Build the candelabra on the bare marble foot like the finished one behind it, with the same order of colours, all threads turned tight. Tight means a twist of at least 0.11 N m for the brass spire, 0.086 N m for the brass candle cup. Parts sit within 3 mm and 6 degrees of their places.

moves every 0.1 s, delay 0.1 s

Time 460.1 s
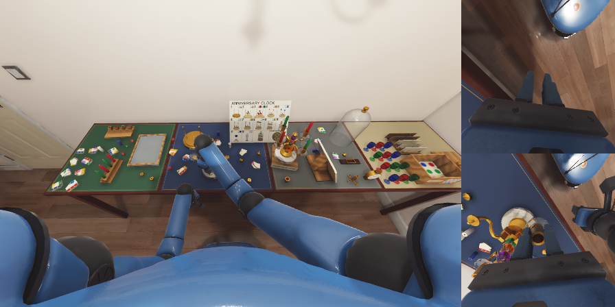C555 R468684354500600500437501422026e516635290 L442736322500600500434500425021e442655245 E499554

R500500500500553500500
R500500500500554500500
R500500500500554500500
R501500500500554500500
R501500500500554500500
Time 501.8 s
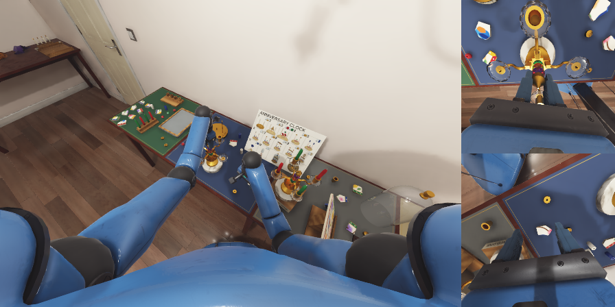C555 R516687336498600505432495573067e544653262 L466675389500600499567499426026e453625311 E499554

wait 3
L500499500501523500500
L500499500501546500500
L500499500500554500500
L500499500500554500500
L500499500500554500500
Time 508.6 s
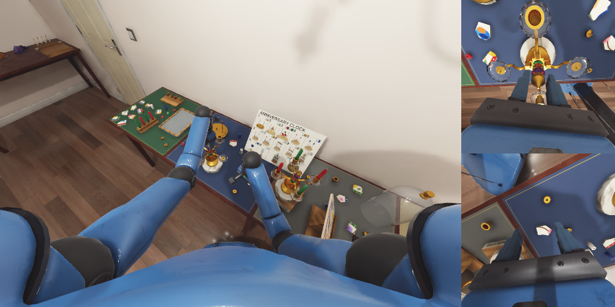C555 R516687336498600505432495573067e544653262 L467676389500600499567499426036e453625311 E499554

hold
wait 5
L500500500500500500496
hold
hold
L500500500501523500500
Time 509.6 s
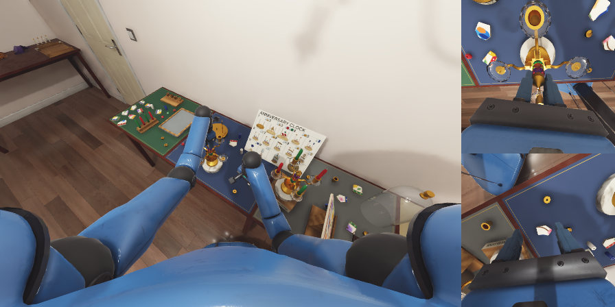C555 R516687336498600505432495573067e544653262 L467675389500600499567499426025e453625311 E499554

L500500500501546500500
L500500500500553500500
L500500500500554500500
L500500500500554500500
L500500500500554500500
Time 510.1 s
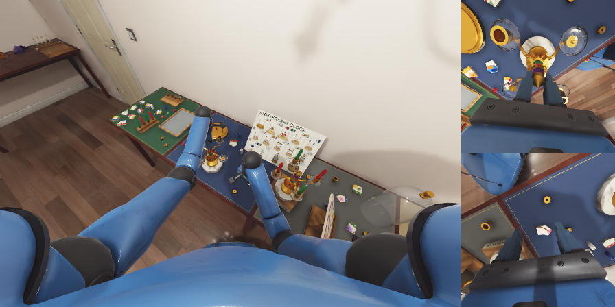C555 R516687336498600505432495573067e544653262 L467675389500600500486500401025e453625311 E499554

L500500500500554500500
L500500500500553500500
L500500500500553499500
L500500500500554499500
L500500500500554500500
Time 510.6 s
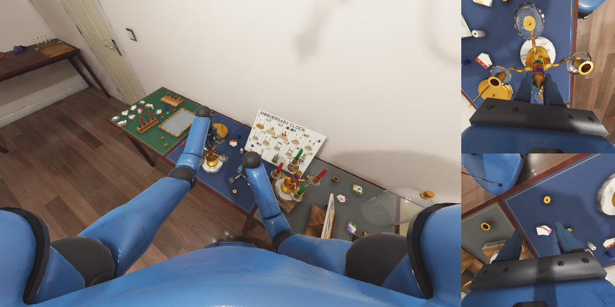C555 R516687336498600505432495573067e544653262 L467676389500600499408500461025e453625311 E499554

L500500500501554500500
L500500500500554499500
L500500500500553499500
L500500500500554499500
L500500500500554500500
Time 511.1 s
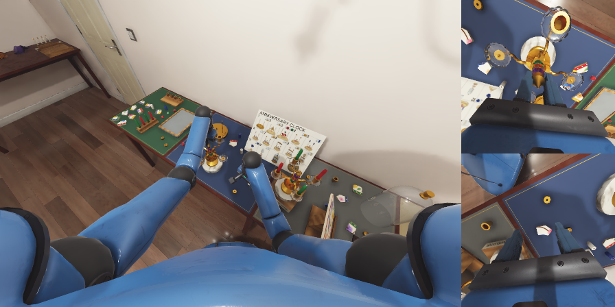C555 R516687336498600505432495573067e544653262 L467676389500600500420500560025e453625311 E499554

L500500500500554500500
L500500500500554500500
L500500500500554499500
L500500500500553499500
L500500500500554500500
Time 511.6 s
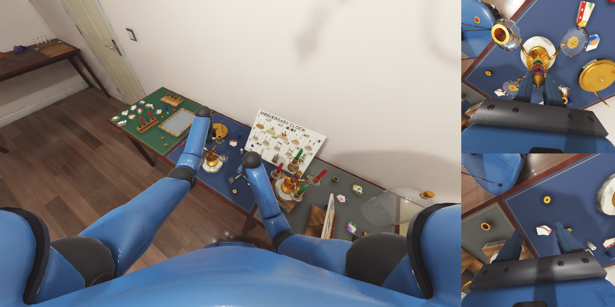C555 R516687336498600505432495573067e544653262 L467676389500600500511500599025e453625311 E499554

L500500500500554500500
L500500500500554500500
L500500500500554500500
L500500500500553499500
L500500500500550499500
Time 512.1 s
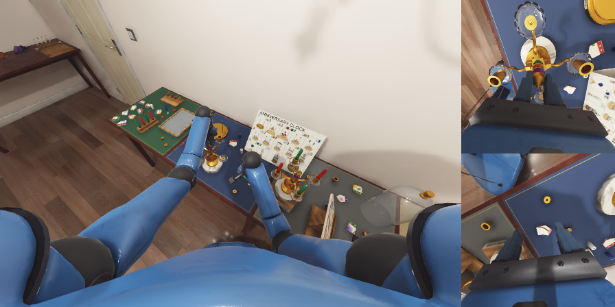C555 R516687336498600505432495573067e544653262 L467676389500600499591500541025e453625311 E499554

L500500500500531500500
hold
hold
hold
L500500500501500500510
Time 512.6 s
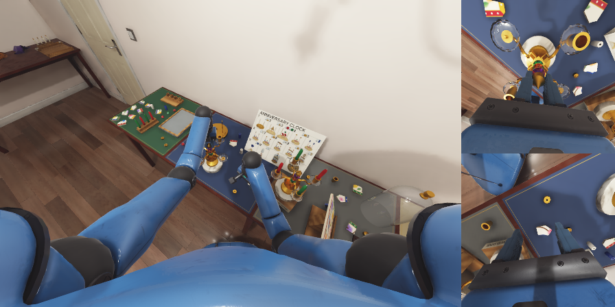C555 R516687336498600505432495573067e544653262 L467676389500600499600500505025e453625311 E499554

hold
L500500500500500500500
hold
hold
hold
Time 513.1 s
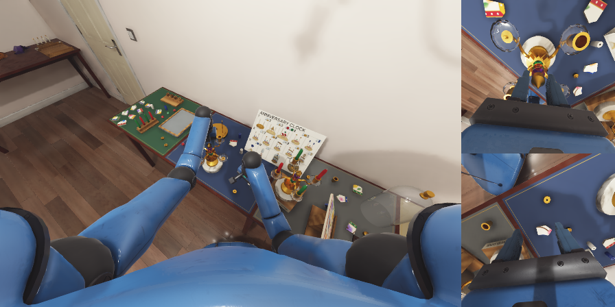C555 R516687336498600505432495573067e544653262 L467676389500600500600500505035e453625311 E499554

L500500500500488500500
L500500500500466500500
L500499500500451500500
L500499499500447500500
L500499499500446500500
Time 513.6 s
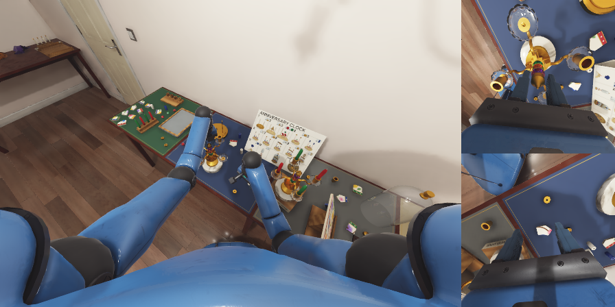C555 R516687336498600505432495573067e544653262 L467676389500600500576500565035e453625311 E499554

L500500500500446500500
L500500500500446500500
L500500500500446500500
L500500500500447500500
L500500499499447500500
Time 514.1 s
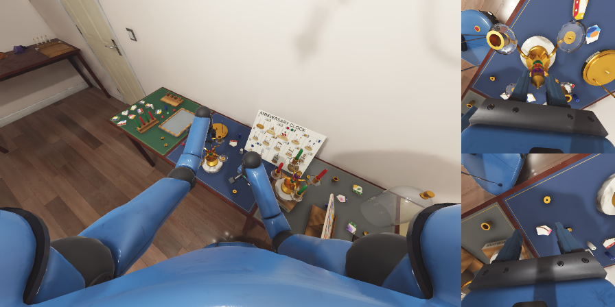C555 R516687336498600505432495573067e544653262 L467676389500600500483500599035e453625311 E499554

L500500499499446500500
L500499500500446500500
L500499500500446500500
L500500500500447500500
L499500500500447501500
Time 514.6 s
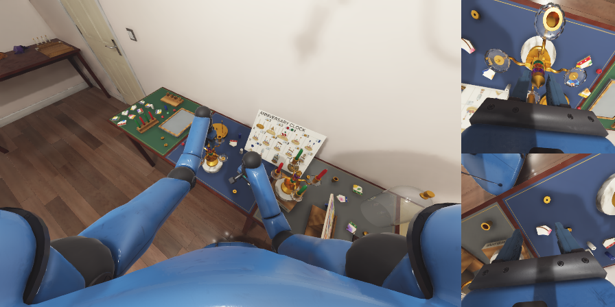C555 R516687336498600505432495573067e544653262 L467676389501600500406500535035e453625311 E499554

L500500499500446500500
L500499500500446500500
L500500500499446500500
L500500500500446500500
L500499500500446500500
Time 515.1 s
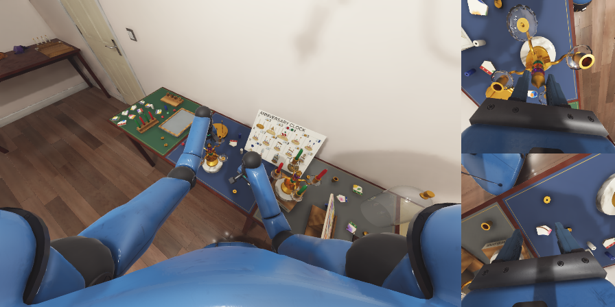C555 R516687336498600505432495573067e544653262 L466676389500600500422500437035e453625311 E499554

L500499500500446500500
L500500499500446500500
L500500499500447500500
L500499500500447500500
L500499500500446500500
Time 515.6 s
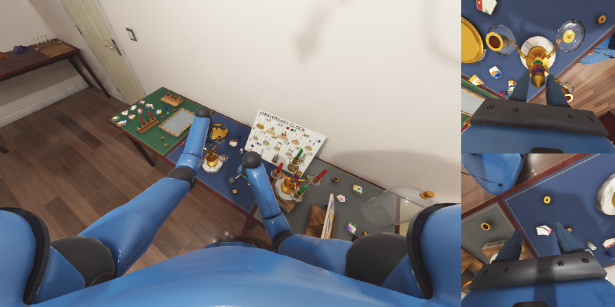C555 R516687336498600505432495573067e544653262 L467676389500600500514500401035e453625311 E499554

L500500500500446500500
L500500500500459500500
L500500500500481500500
hold
hold
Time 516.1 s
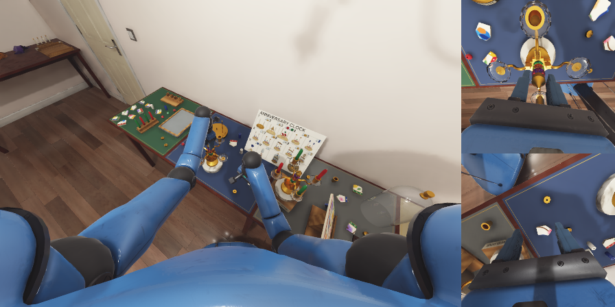C555 R516687336498600505432495573067e544653262 L467676389501600500567500426035e453625311 E499554

L500499499500500500486
hold
L500500500
hold
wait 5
L500500500500523500500
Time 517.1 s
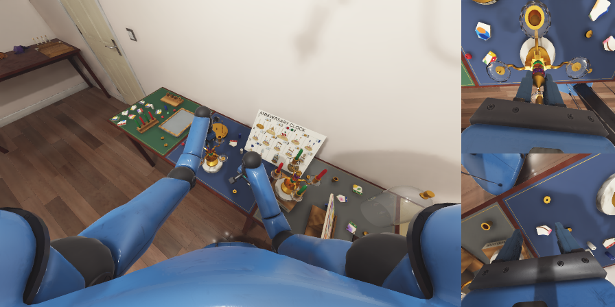C555 R516687336498600505432495573067e544653262 L467676389501600500567499426025e453625311 E499554

L500500500500546500500
L500500500500552500500
L500500500500553500500
L500500500500553500500
L500500500501553500500
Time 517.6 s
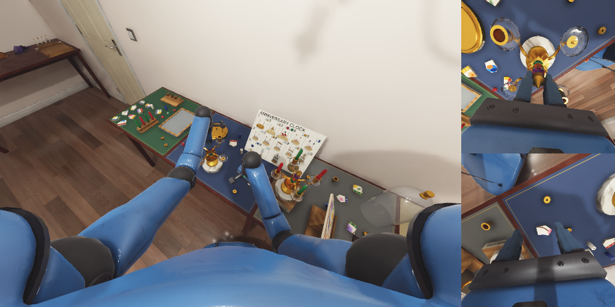C555 R516687336498600505432495573067e544653262 L467676389500600499488499401025e453625311 E499554

L500500500501553500500
L500500500500553499500
L500500500500553499500
L500500500500553500500
L500500500500553500500
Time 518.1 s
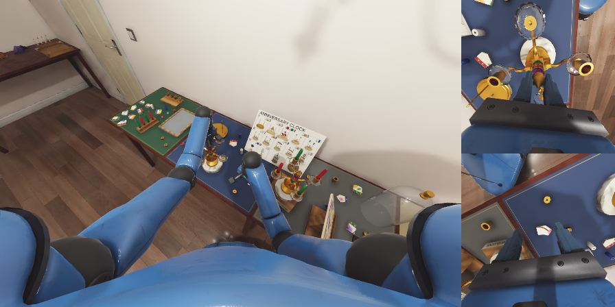C555 R516687336498600505432495573067e544653262 L467676389500600499409500459025e453625311 E499554

L500500500500553499500
L500500500500553499500
L500500500500553499500
L500500500500553499500
L500500500500553499500
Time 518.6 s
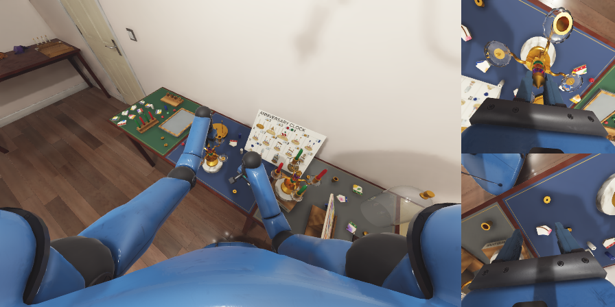C555 R516687336498600505432495573067e544653262 L467676389500600499417500556026e453625311 E499554

L500500500501554500500
L500500500501554500500
L499500500500553500500
L499500500500553500500
L499500500500554500500
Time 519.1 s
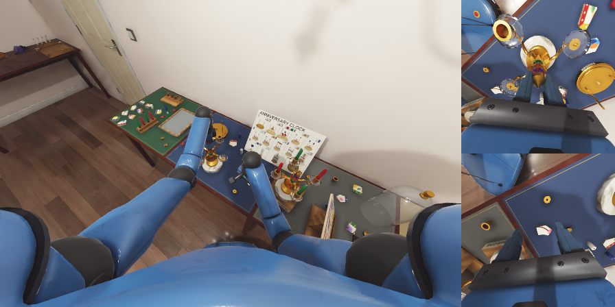C555 R516687336498600505432495573067e544653262 L467676389500600500503500600026e453625311 E499554

L499499500500554500500
L500499500500554500500
L500500500500554500500
L500500500500554500500
L500500500500550500500
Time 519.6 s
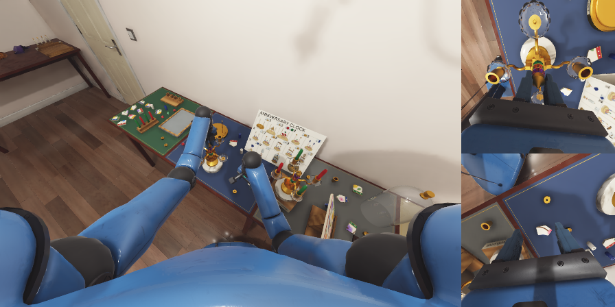C555 R516687336498600505432495573067e544653262 L467676389500600500587500549026e453625311 E499554

L500500500500531500500
L500499500500511500500
hold
hold
hold
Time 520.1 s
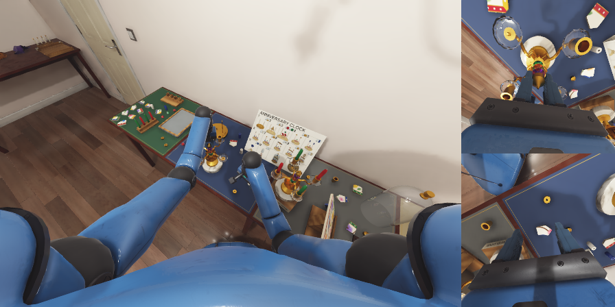C555 R516687336498600505432495573067e544653262 L467676389500600499599500513025e453625311 E499554

hold
L500499499
L499499499
hold
hold
L500499499500501500510
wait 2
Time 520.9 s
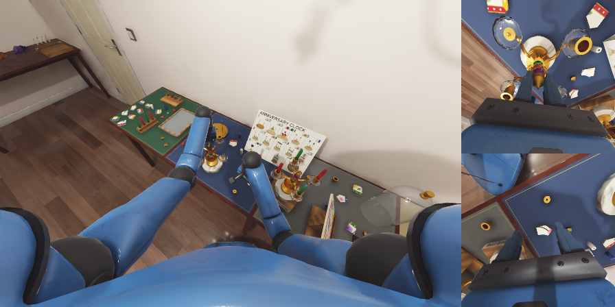C555 R516687336498600505432495573067e544653262 L466676389500600500599500513032e453625311 E499554

hold
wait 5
L500500500
hold
hold
R511508491498496500497 L500485500
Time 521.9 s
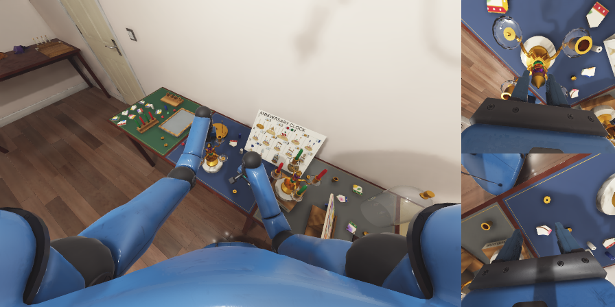C555 R516687336498600505432495573067e544653262 L467676389500600500599500512035e453625311 E499554

R522517481497493501488 L497471499501498500500
R530523474498492502500 L484467494503489499500
R535525469499491501479 L468470489505478498500
R535526465499490500500 L454481484507469498500
R534526465500490498500 L444492481508464497500
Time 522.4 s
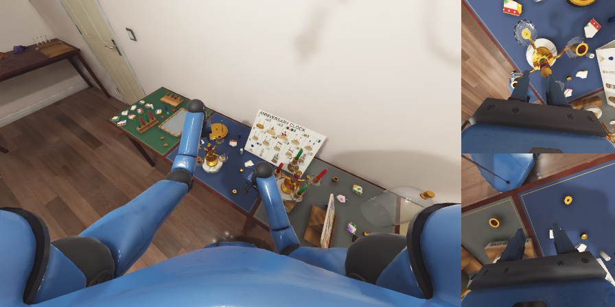C555 R531698323495600501422496563046e550654244 L456662386501600506594497535035e446631306 E499554

R535527466501491497500 L441498479508462496500
R534525467500492497500 L442499477507462496500
R529521471500493497500 L444499476506461497500
R523516478500494498500 L445498475506461497500
R513509488 L444498473506461496500
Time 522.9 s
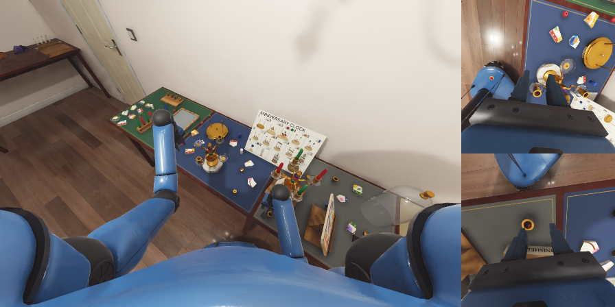C555 R549711306499600501413499549046e550652225 L425660374498598521545482588035e435642291 E499554

R504502497 L446498473506463496500
R500500500500500499500 L453498477506468497500
L464498482505475497500
L480499490502486498500
hold
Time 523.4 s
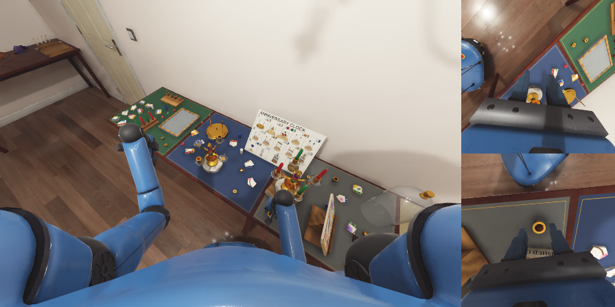C555 R551713304500600500412500548046e550652224 L400659362491595529487470595035e429646282 E499554

hold
L501500501500500501500
hold
R500500500
R500504501
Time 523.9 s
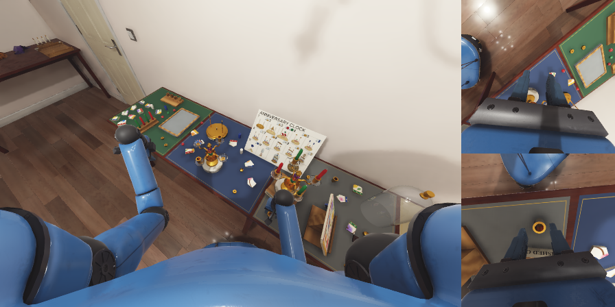C555 R550713304500600500412500548046e550652224 L399659362490595528485471594035e428646282 E499554

R499509501
R499513501
R500515501
R500513501
R500511500
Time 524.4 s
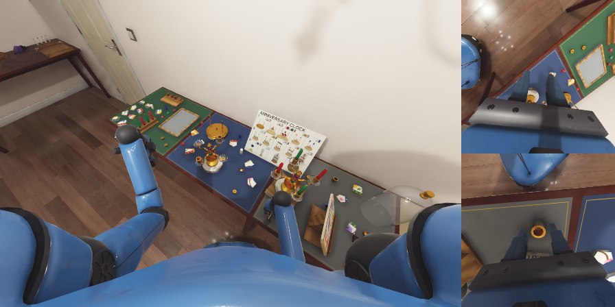C555 R550719304500600500412500548046e550652225 L399659362490595528486471594035e428646282 E499554

R500508500
R500505500
hold
hold
R500500500500500500476
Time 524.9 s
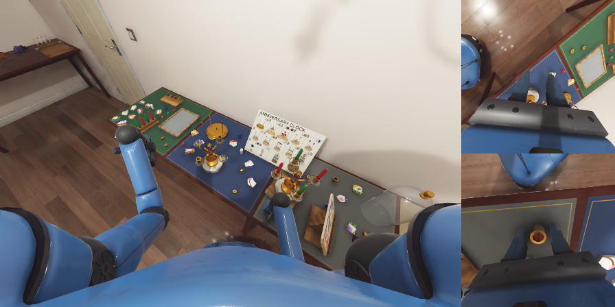C555 R550723304500600500412500548046e550652225 L399659362490595528486471594035e428646282 E499554

hold
hold
hold
hold
hold
hold
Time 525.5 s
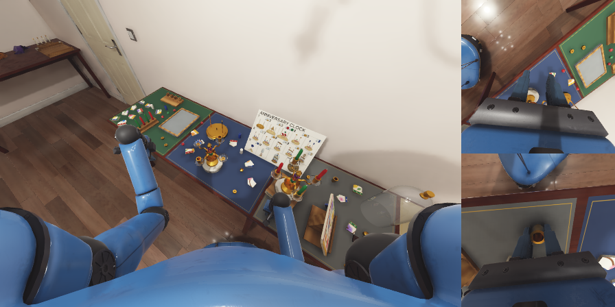C555 R550723304500600500412500548026e550652225 L399659362490595528486471594035e428646282 E499554

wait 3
R500484499
R499467499
R494458503500495500500
R489458508500487500500
R483466515500476500500
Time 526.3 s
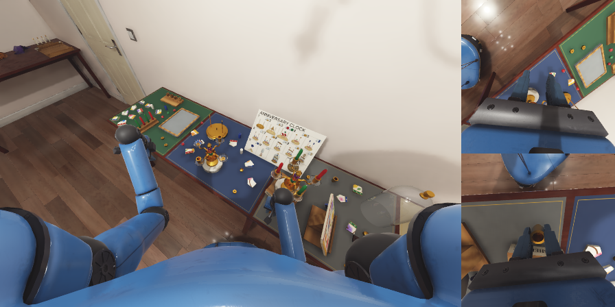C554 R548706306500600501408500539026e550653226 L399659362490595528486471594035e428646282 E499554

R478476522499467501500
R477482525499463502500
R477486525499462502500
R478488525500462501500
R478489524500462501500
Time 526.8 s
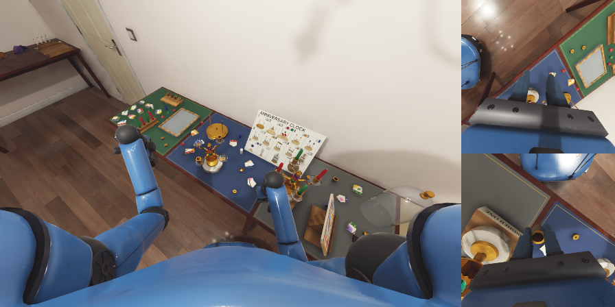C555 R535696319498600499404498471026e550654243 L399659362490595528486471594035e428646281 E499554

R478489524500463501500
R478488525500463501500
R478489524501462501500
R478489524502462501500
R477489524502462500500
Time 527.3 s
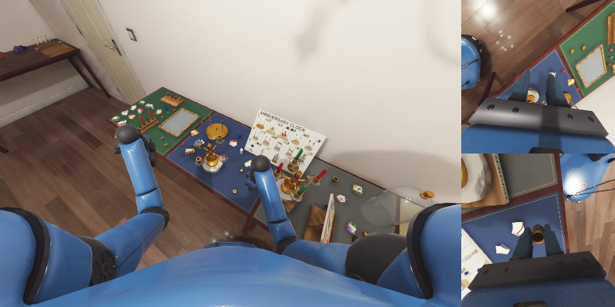C555 R523690333498600498448498414026e546653260 L399659362490595528486471594035e428646282 E499554

R477489524502462500500
R478489524502462500500
R479489524502462500500
R479488523502463500500
R479488522501463500500
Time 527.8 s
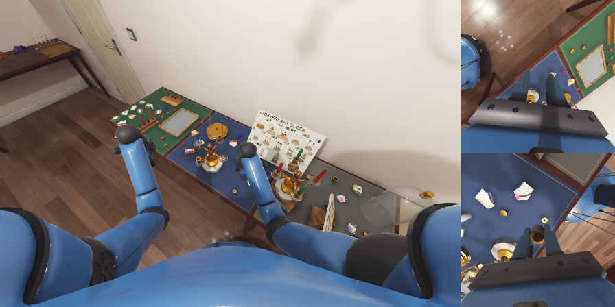C555 R511684346499600500519501402026e539649275 L399659362490595528486471594035e428646282 E499554

R480489521500462500500
R481489521500462500500
R481488521500462500500
R480489521500462499500
R480490520500462500500
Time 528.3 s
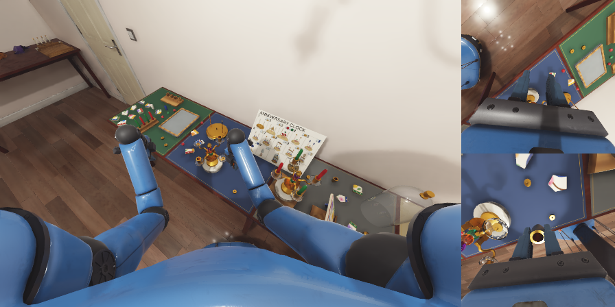C555 R500678359500600499580499440026e531641289 L399659362490595528486471594035e428646282 E499554

R480492520500462500500
R480495521500462500500
R480497521501463501500
R482499518501468501500
R486501514501475501500
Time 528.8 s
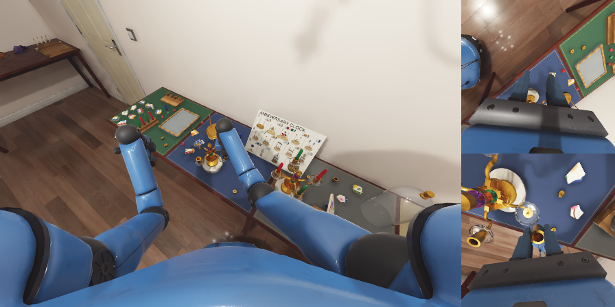C555 R489676370500600499600500506026e523631300 L399659362490595528486471594035e429646282 E499554

R493501507501486500500
R498500502501496500500
hold
R501499499
R501500500
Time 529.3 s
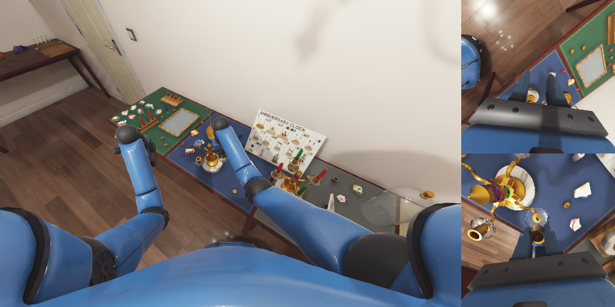C555 R487677372500600500598500518026e522629301 L399659362490595528486471594035e428646282 E499554

R500505504
R499510508
R499510506
R500507503
R500507500
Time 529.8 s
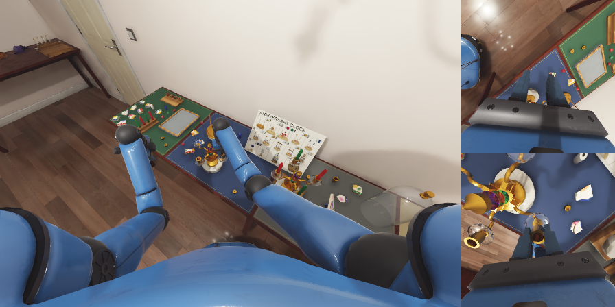C555 R487681375500600500598500518026e522628303 L399659362490595528486471594035e429646281 E499554

R500508499
hold
hold
R500500500
hold
R500500500500504500500
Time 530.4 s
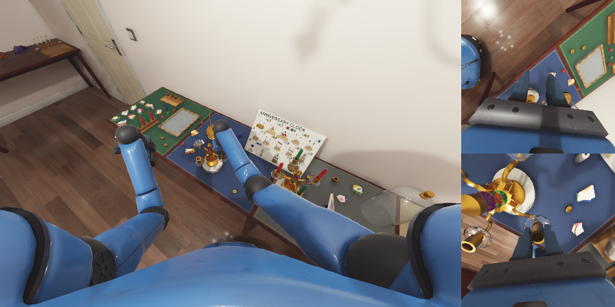C555 R487683375500600500598500518026e522628303 L399659362490595528486471594035e428646282 E499554

R500500500500523500500
R500500500500543500500
R500500500500552500500
R500500500500554500500
R500500500500554499500
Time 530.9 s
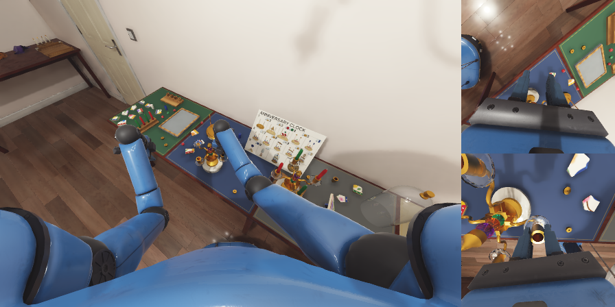C555 R486683375499600500584501445026e522628303 L399659362490595528486471594035e429646282 E499554

R501500500500554499500
R501501500499553499500
R501501500499554499500
R501500500499554499500
R500500500499554500500
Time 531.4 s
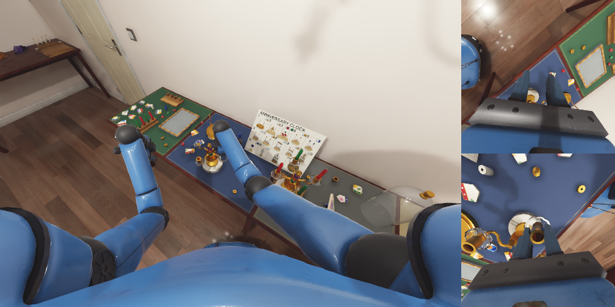C555 R486683375500600501495501400026e522628303 L399659362490595528486471594035e428646282 E499554

R500500500499554500500
R500500500499554500500
R501500500500553500500
R501500500500553500500
R501500500500554500500
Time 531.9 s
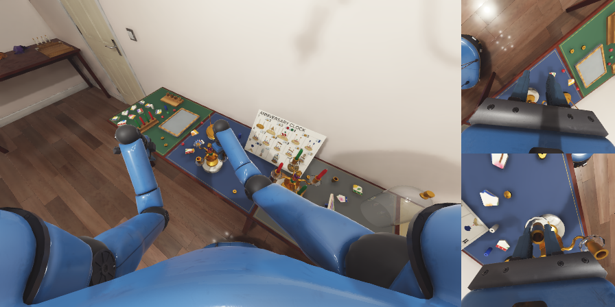C555 R486683375499600500412499453026e522627303 L399659362490595528486471594035e429646282 E499554

R501500500500554499500
R501500500500554499500
R501499500500554500500
R501500500500553500500
R501500500500554500500
